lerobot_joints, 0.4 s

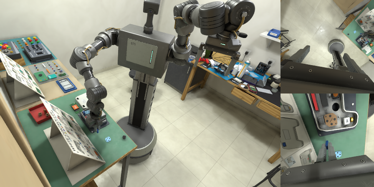R joints 91 2 -119 70 -63 10 97, 578 -73 54, 0 0 -100, -89 45 0, 8. L joints 146 -6 141 61 -80 115 69, 482 414 615, 0 0 -100, 0 -100 0, 110. Torso joints 814. Camera 1126 328 914, -74 -21 -63, -37 92 12
{"right_j1.pos": 90.9, "right_j2.pos": 2.2, "right_j3.pos": -118.7, "right_j4.pos": 70.2, "right_j5.pos": -63.1, "right_j6.pos": 10.4, "right_j7.pos": 96.9, "right_grip.pos": 7, "left_j1.pos": 146.2, "left_j2.pos": -5.5, "left_j3.pos": 141.3, "left_j4.pos": 60.7, "left_j5.pos": -80.2, "left_j6.pos": 114.6, "left_j7.pos": 69.1, "left_grip.pos": 100, "t1.pos": 813.6}

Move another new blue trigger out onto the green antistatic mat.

{"right_j1.pos": 88.8, "right_j2.pos": 1.9, "right_j3.pos": -119.4, "right_j4.pos": 68.7, "right_j5.pos": -61.9, "right_j6.pos": 9.1, "right_j7.pos": 96.1, "right_grip.pos": 5, "left_j1.pos": 146.2, "left_j2.pos": -5.5, "left_j3.pos": 141.3, "left_j4.pos": 60.7, "left_j5.pos": -80.2, "left_j6.pos": 114.6, "left_j7.pos": 69.1, "left_grip.pos": 100, "t1.pos": 813.6}
